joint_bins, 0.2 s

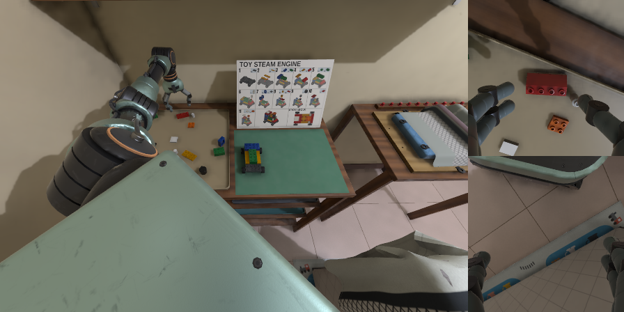R joints -29 11 64 16 -36 -23, 104 -331 453, 0 -1 -100, 97 26 0, 126, tips 0 -75 146, 12 74 147, -12 74 147. L joints 32 58 41 46 -91 115, 414 728 872, -1 0 -100, 90 -44 0, 73, tips 0 46 145, 12 -44 146, -12 -45 146. Torso joints 700. Base. Head 44 56. Camera 102 51 1450, 40 39 -83, 69 -72 0

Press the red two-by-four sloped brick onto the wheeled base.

128 128 128 128 128 128 255 128 128 128 128 128 128 128 128 128 129 121 116 123 141 123 149 128 128 128 128 128 128 128 128 128 128 128 128 128 128 128
